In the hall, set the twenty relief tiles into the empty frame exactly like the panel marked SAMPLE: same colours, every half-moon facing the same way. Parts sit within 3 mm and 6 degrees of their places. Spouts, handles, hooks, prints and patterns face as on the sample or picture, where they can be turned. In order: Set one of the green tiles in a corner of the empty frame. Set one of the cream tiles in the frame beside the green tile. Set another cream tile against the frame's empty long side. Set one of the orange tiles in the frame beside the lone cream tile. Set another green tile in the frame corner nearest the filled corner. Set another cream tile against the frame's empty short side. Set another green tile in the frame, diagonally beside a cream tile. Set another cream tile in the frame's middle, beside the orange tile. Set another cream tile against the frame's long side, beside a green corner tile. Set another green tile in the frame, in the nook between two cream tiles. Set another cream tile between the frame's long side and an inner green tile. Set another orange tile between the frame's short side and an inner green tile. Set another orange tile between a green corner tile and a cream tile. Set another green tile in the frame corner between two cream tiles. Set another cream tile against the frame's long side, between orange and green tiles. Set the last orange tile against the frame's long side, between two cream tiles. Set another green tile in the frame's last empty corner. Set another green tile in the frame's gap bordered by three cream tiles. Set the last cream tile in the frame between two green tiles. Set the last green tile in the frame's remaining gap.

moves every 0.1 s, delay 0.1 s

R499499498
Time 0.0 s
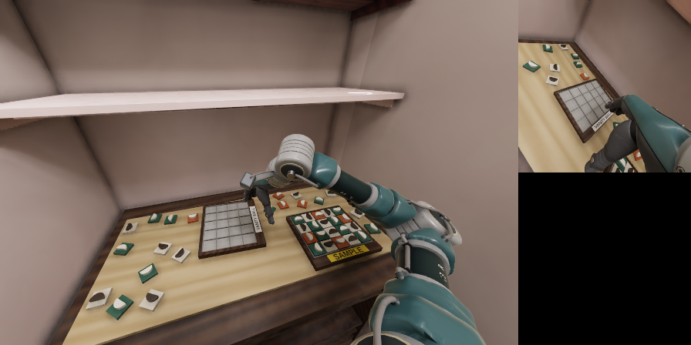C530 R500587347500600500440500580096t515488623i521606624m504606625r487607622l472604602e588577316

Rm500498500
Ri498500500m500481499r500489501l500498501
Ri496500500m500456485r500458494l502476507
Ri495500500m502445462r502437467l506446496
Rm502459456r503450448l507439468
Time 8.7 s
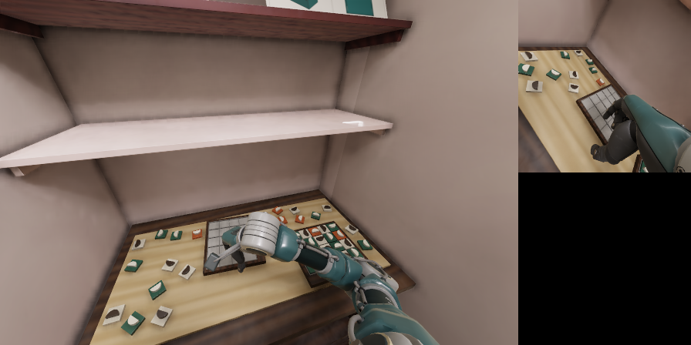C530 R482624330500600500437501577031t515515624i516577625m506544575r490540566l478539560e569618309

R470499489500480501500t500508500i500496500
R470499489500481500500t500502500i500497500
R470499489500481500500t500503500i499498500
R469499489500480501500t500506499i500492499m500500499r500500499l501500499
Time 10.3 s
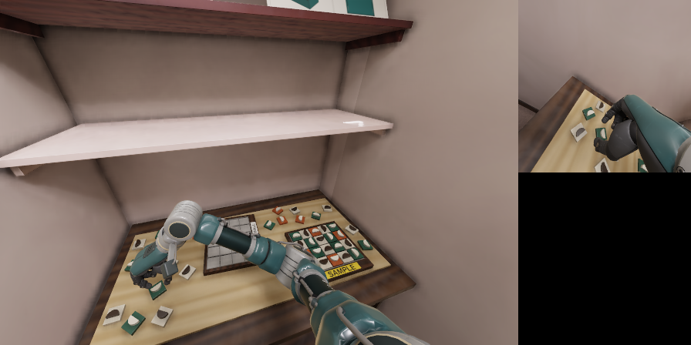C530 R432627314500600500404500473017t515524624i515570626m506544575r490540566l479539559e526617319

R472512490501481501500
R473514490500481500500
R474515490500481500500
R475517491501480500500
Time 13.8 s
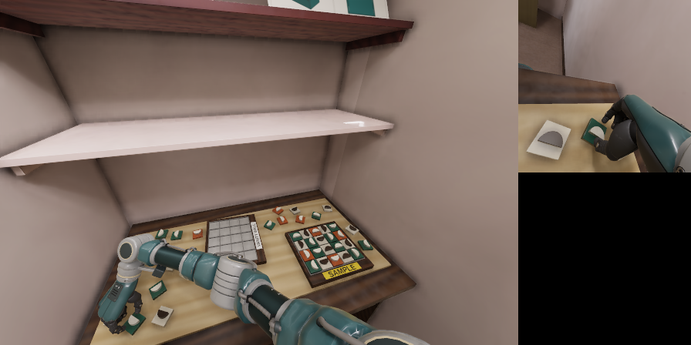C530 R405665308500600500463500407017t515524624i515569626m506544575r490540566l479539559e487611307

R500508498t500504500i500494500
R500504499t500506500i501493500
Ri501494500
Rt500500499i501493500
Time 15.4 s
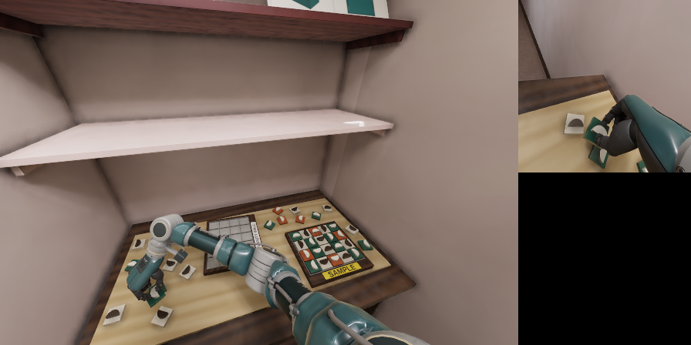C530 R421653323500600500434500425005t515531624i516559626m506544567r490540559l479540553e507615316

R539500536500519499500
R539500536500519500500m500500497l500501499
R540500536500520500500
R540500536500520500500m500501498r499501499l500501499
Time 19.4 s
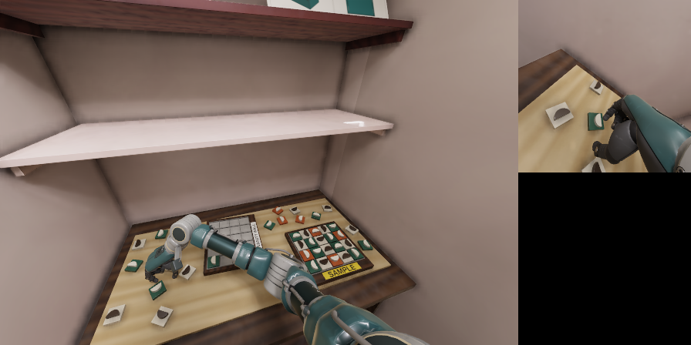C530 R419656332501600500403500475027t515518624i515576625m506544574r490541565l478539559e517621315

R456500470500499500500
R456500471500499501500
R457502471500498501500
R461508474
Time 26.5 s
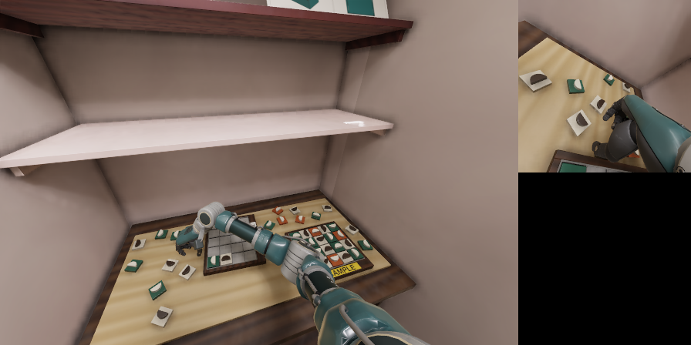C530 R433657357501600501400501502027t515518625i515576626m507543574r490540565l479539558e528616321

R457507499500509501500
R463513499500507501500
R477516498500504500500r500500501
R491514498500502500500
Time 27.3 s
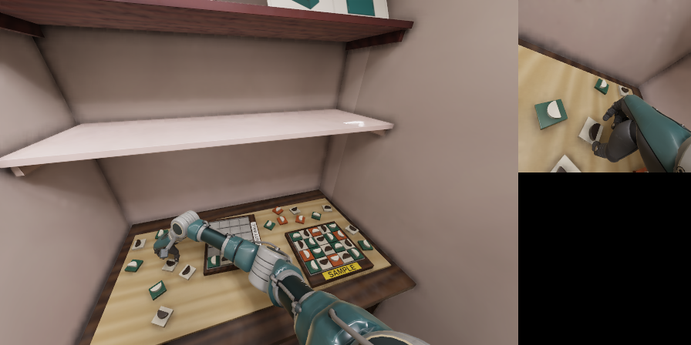C530 R413664357500600500401500517027t515518625i515576626m507543574r490540566l478539560e509615317

R500506499t500506500i500494500
R500512499
R500512499t500506500i500494500
R500505499t500505500i500494500
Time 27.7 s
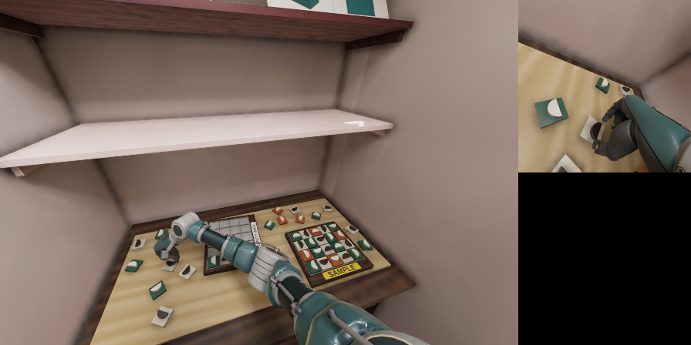C530 R413667357500600500401500517021t515522625i515572626m507543574r490540566l478539560e508616316

R500501498t500503499i500497499
Rt500508498i501493498m500500499r500501498l501501498
Rt501510497i502490497m500500497r500500497
Rt501510498r500500497l501501497
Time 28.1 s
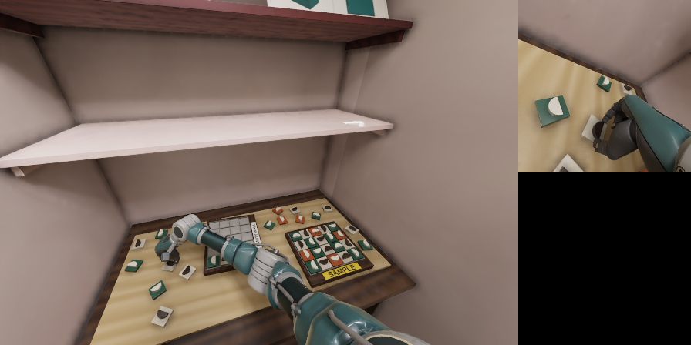C530 R413668357500600500401500517018t515523624i515570625m507543573r490540565l479539559e508616316

R500499499m500500497r500500497
R500493498m500500497r500500497l501500498
R501486499500501500500m500500497r500500497l500500498
R507475503500505501500
R516469508500510500500m500500497r500500497l500500498
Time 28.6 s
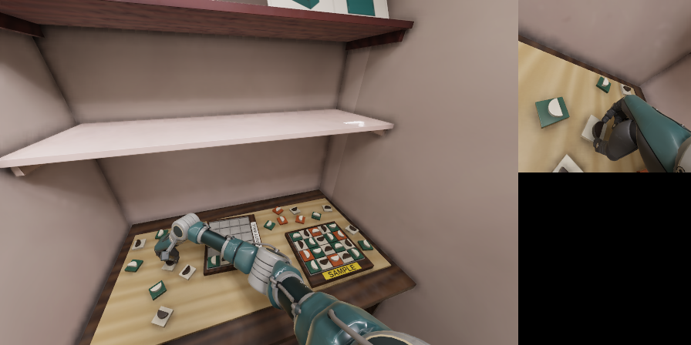C530 R413666357500600500401500517018t515523624i516569625m507543568r490540561l479540556e509616316

R528472515500515500500
R536479520499518500500m500500497r500501497l500501498e531498510
R542489523499519500500
R543496524499519500500m500501498l500501498
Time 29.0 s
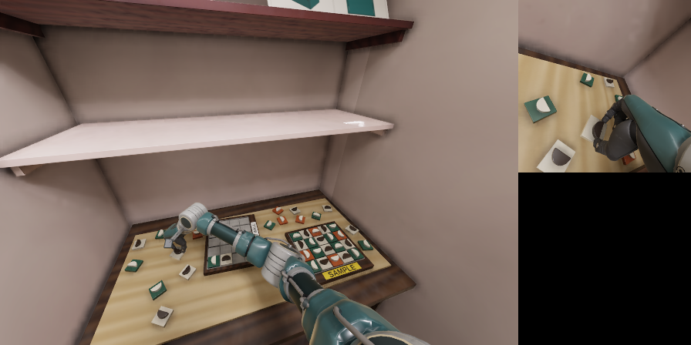C530 R423655363500600500407500536018t515523624i516569625m507544565r490540558l478540553e519615320

R543500524499520500500
R543500524499520500500m500501499r500501499l500501498
R543499524499519500500
R543499524499519500500
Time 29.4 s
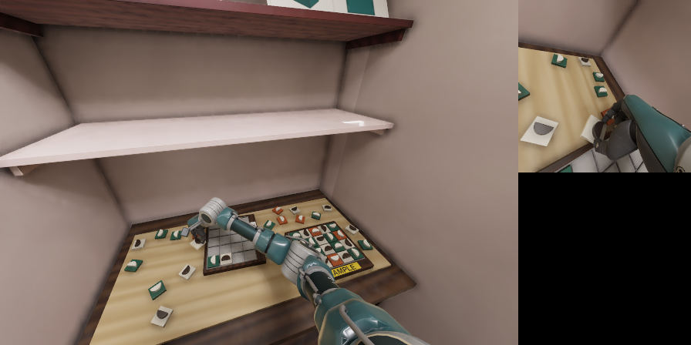C530 R441654374499600499421500562019t515523624i516569625m507545563r490541557l478541551e532616320

R543500524500519500500t501510498r499502499
R543500525500520500500
R543500525500520500500
R543499524500519500500
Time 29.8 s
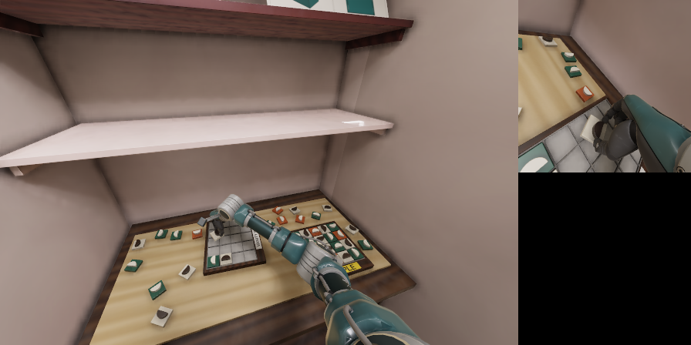C530 R459654385498600498442500581019t515523624i516569625m507545563r490543556l478542550e542616320

R543500524499519500500e517494500
R543501524499519500500e515493501
R540506522500516500500
R534510518500513500500
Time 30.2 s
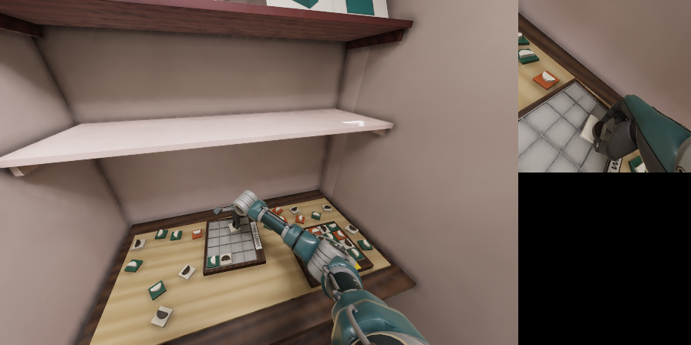C530 R477654396497600498467501594019t515523624i516569625m507545563r490543556l478542550e550614320

R520512511500508500500
R507512503
R500508499
hold
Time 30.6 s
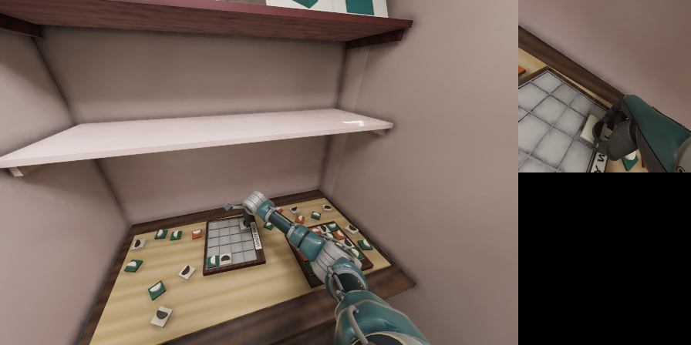C530 R487659401497600498479501598019t515523624i516569625m507545563r490543556l478542550e552615319

hold
R500499498
hold
R500502498500502500500
R500504497500503500500
R500505497
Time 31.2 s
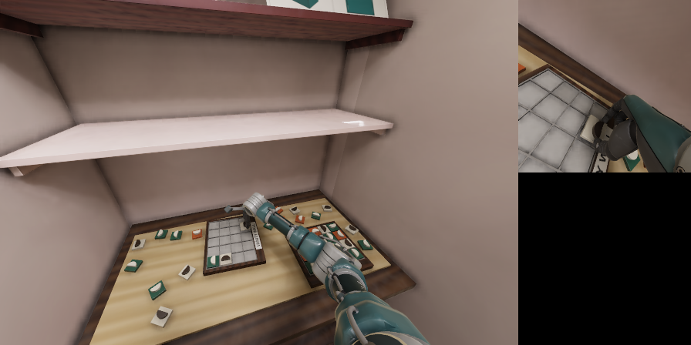C530 R487660401497600498480501598019t515523624i516569625m507545563r490543556l478542550e552615318

R500504498
R500504499
R499504498
hold
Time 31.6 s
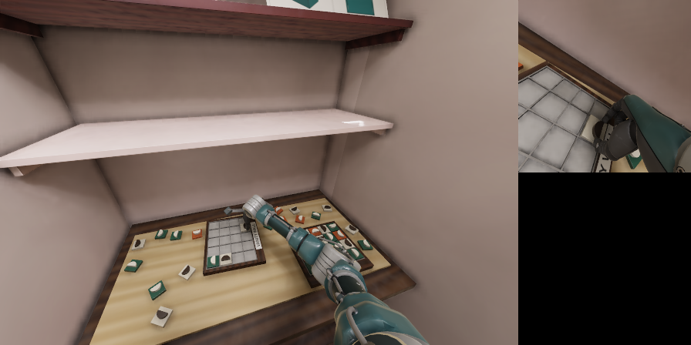C530 R487663401497600498481501598019t515523624i516570625m507545563r490543556l478542550e551616318

hold
Rt502510498
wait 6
Rt501505499i500495499
R499498498t500499500i500499500
Ri500501500
R500496498t500498500i500501500
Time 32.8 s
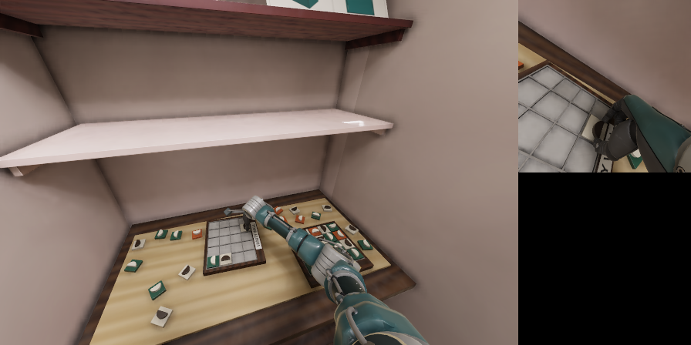C530 R487663401497600498481501598020t515523624i515571625m507545563r490543556l478542550e551616318

R500492498t500498500i500502500
R503487500t500497500i500502500
R514484504501499500500t500496500i500503500m500500501r500499501l500500501
R527485508501498499500m500499505r500498504l500498504
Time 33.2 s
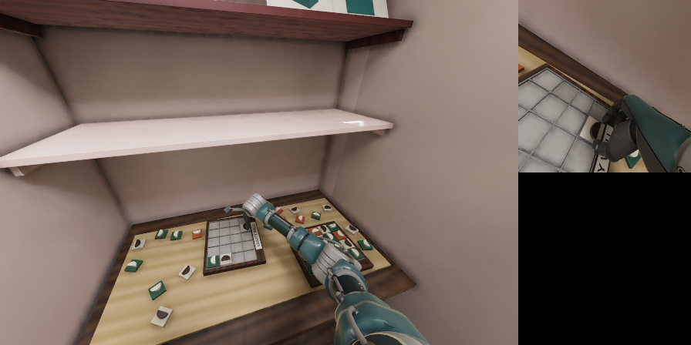C530 R488660401497600498481501598024t515520624i515573625m507545563r490543556l478542550e552616318

R538490512500497499500i500502500m500498507l501497504
R543495513500497499500m500499507r500499506l501499503
R545498514501496499500m499500506l501498503
R545499514501496499500r500500502l501498503
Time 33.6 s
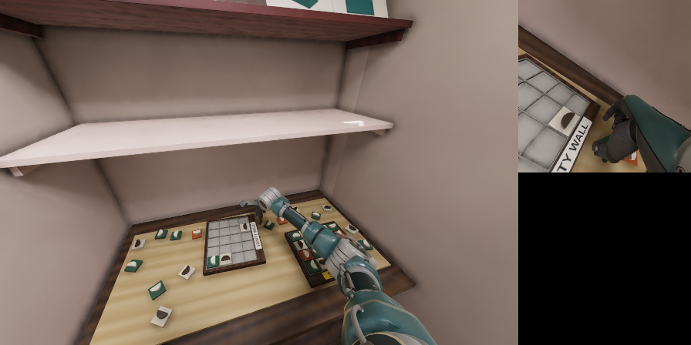C530 R503656407498600499477501597027t515518624i515576625m507543571r490541561l478540555e560611318

R544500514501497499500r500500502l501499503
R543502514501497499500m500500501r500500502
R541507513501497499500
R536512511500498499500r500500502l500501501
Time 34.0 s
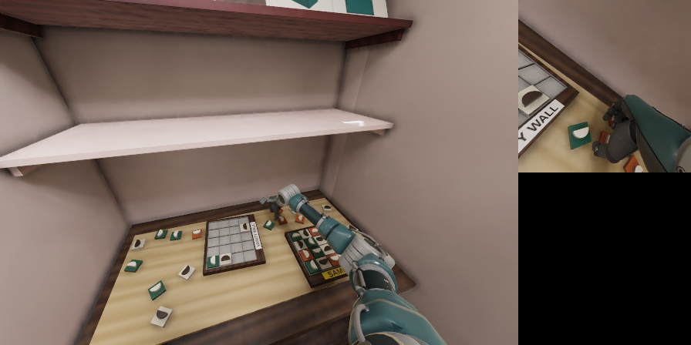C530 R522657414499600500472500596027t515518624i515576625m506543574r490541564l479538558e568607317

R523513506500499499500
R510511502l500500501
R502507498r500499501l500500501
hold
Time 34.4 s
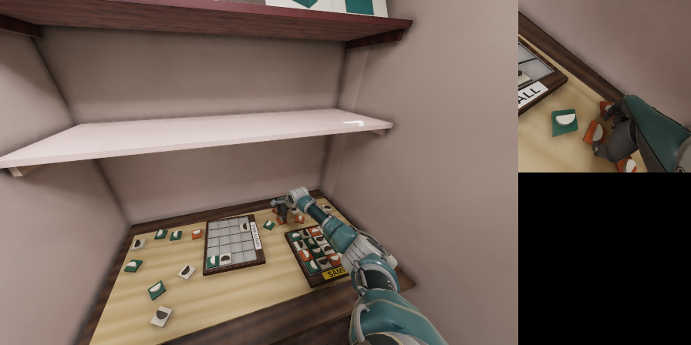C530 R530662416500600500470500595027t515518624i515576625m506543574r490541566l479539559e569606317

R499500498
hold
R500500499t500503500i500498500
R500505499t500505500i500496500
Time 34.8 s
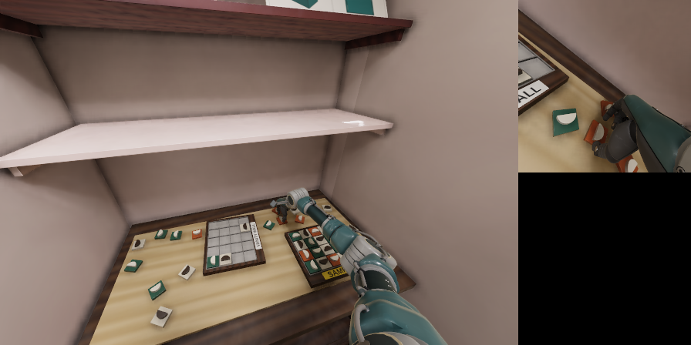C530 R530663416500600500470500595027t515518624i515576625m506543574r490540566l478539560e569607317

R500511499i500496500
R499510499t500504500i500496500
R499505499t500504500i500496500
Rt499500500i500496500
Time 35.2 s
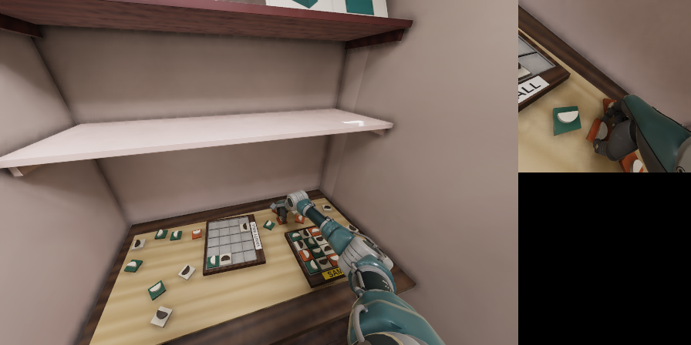C530 R530667417500600500470500595020t515522624i515572625m506543574r490540566l478539560e567608317

Ri500499500
Rt500505499i500495499m500500499r500500499l501500499
Rt501509498i501491498m500500497r500500497l501500497
R500498498
R500493498t501509498i501491498m500500497r500500497l501500497
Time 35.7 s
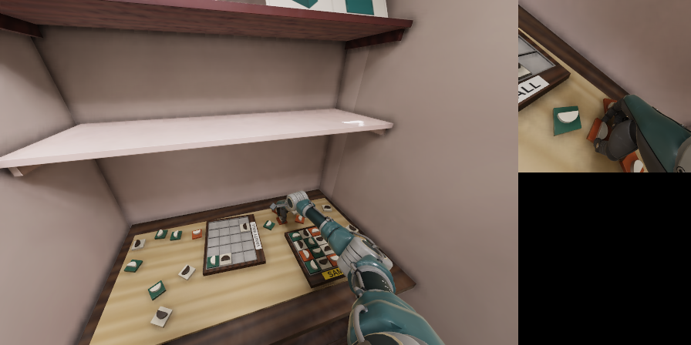C530 R530667417500600500470500595018t515524624i515570625m506543572r490540565l479539558e567608317

R499486497m500500497r500500497l501501497
R493476493501501499500m500500497r500500497
R484469488m500500497r500500497l500500498e509491501
R472472482500502499500m500500497r500501497l500500498e506493500
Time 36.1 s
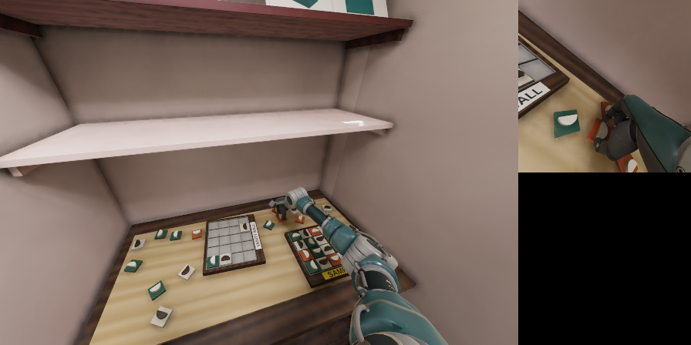C530 R528660415501600501471500596017t515524624i515570625m506543568r490540561l479540554e569607316

R465481477500502499500
R460490474500502499500m500500497r500501497l500501498
R458496473500502498500
R458499473500502498500
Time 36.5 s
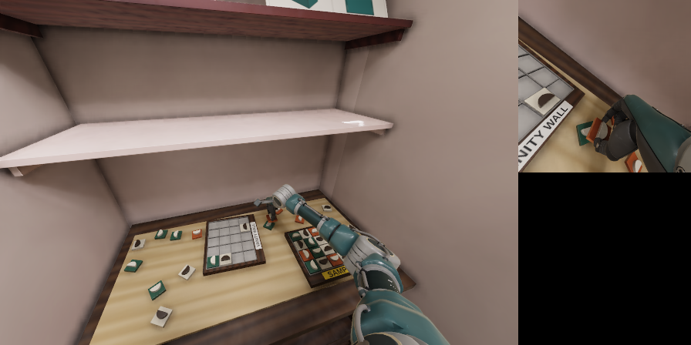C530 R514654406503600501474500597017t515524624i515570625m506543565r490541558l479540552e571606316

R458499473500502499500t500508499m500501499r500501499l500501499
R459499473500502499500
R459501473500502498500
R462505475500502498500m500501499r499501499l500501500
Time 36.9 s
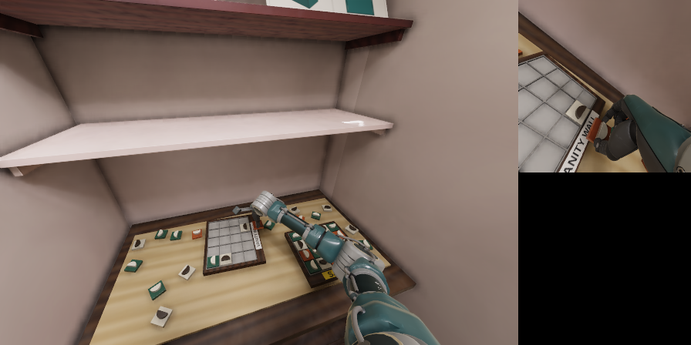C530 R497654395505600501477500597018t515524624i515570625m506544563r490542557l478541551e564611316

R466509478
R479512486500501500500
R492512494
R500508498
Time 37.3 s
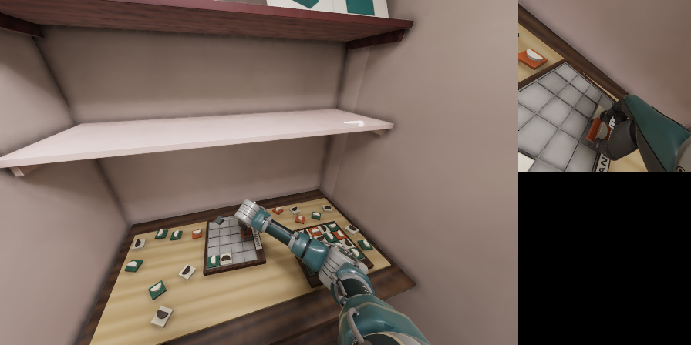C530 R486658388507600501479500598019t515524624i515570625m506545563r490542556l478542551e556617316

hold
hold
hold
R500501499
R501504498500499500500
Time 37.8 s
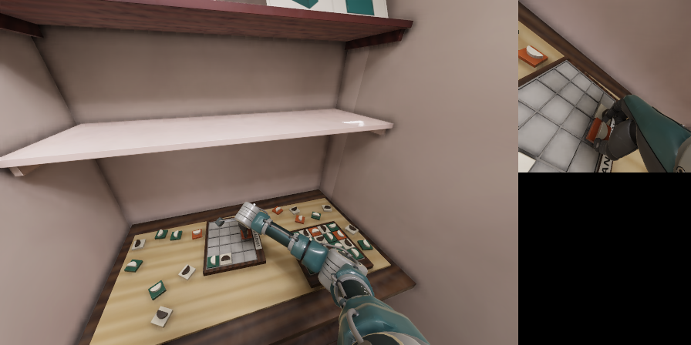C530 R485660388507600501479500598019t515524624i515570625m506545563r489542556l478542551e555618315

R501505498
R500505498
R500504499
R500504499
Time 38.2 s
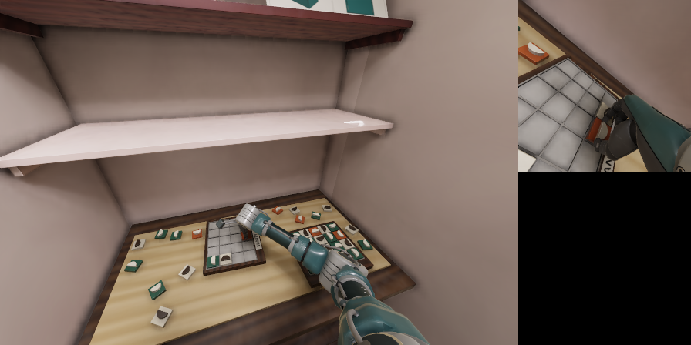C530 R485662388507600501478501598018t515524624i515570625m506545563r489542556l478542551e556618315

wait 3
Rt500504499i500496499
Rt500499500i500499500
R500498498i500501500
R500496498t500498500i500502500
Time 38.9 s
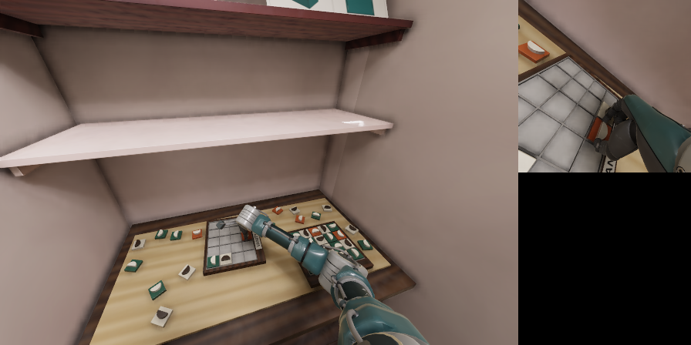C530 R486663388507600501478501598020t514523624i515570625m506545563r489542556l478542551e555619315

R500492498t500498500i500502500
R502487499500502500500t500497500i500502500
R515485498500508500500t500497500i500502500m500499502r500499502l500499501e510493502
R531485497500513500500m500499506r500499504l501498503
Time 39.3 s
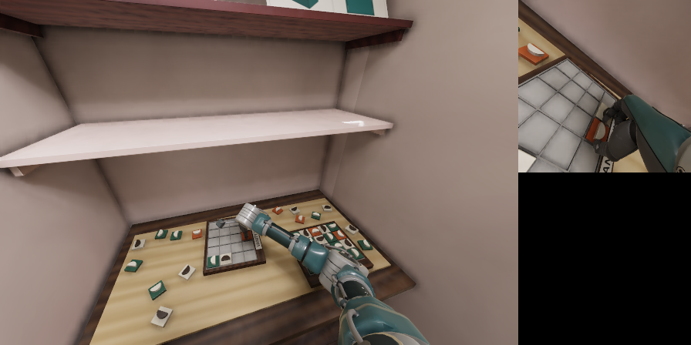C530 R486660388507600501479501598023t514521624i515573625m506545563r489542556l478542551e556618315

R546490496500517501500i500501500m500498507l501498506
R553496495499519501500t501499500i500501500m500499507r500499506l501499503
R556499494499520501500m500500506l500500502
R556500495500520500500r500499505l500500502
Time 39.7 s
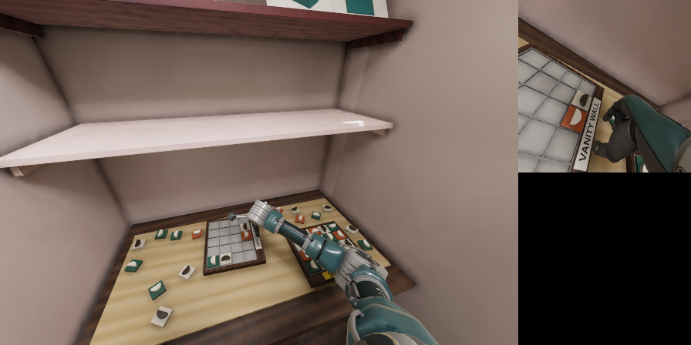C530 R503656387505600499502500600025t514519624i515574625m506543570r490541561l478540556e567615313

R556500495500520500500r500500502
R556500495500520500500r500500502
R556500495500520500500m500500501l500500502e529483488
R556500495500519500500
